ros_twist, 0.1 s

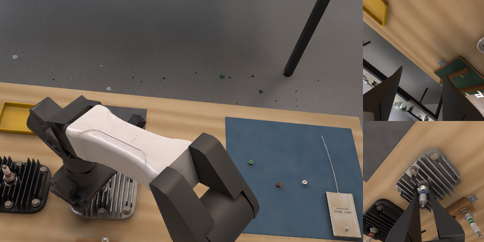R 249 -113 65, 0 0 -100, -48 -87 -1, 21. L 328 316 120, 49 -17 -85, -36 85 -38, 75. Camera -124 -212 832, 57 -5 -82, 9 -99 12

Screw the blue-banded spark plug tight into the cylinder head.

right_twist: {linear: {x: 0.000, y: 0.000, z: 0.000}, angular: {x: 0.01, y: 0.00, z: 0.36}}
right_gripper: {position: 0.009}
left_twist: {linear: {x: 0.000, y: 0.000, z: 0.000}, angular: {x: 0.00, y: 0.00, z: 0.00}}
left_gripper: {position: 0.075}
